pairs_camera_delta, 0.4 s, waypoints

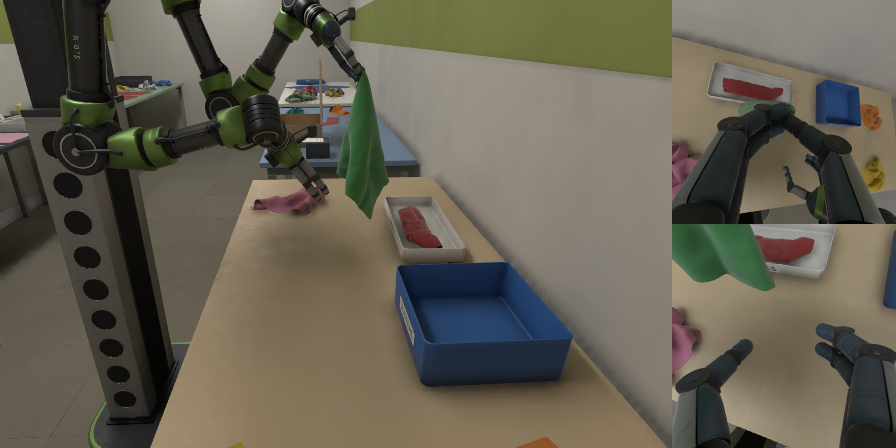R -53 -92 1009, 51 63 59, 37 45 -81, 69, tips 0 -44 145, 12 42 146, -12 42 147. L 51 -377 1047, 62 78 14, 4 14 -99, 0, tips 0 4 144, 12 -4 146, -12 -5 147. Base. Camera 524, 0 -91 -40

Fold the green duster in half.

R: position x=-9 y=-47 z=+59 rotation rx=+1.6 ry=-1.6 rz=-14.5 grip=+1 thumb thumb_x=+0 thumb_y=+0 thumb_z=+0 index index_x=+0 index_y=+0 index_z=+0 middle middle_x=+0 middle_y=+0 middle_z=+0 | L: position x=+0 y=+0 z=+0 rotation rx=+0.0 ry=+0.1 rz=+0.0 thumb thumb_x=+0 thumb_y=-26 thumb_z=-17 index index_x=+0 index_y=+21 index_z=-12 middle middle_x=+0 middle_y=+22 middle_z=-12
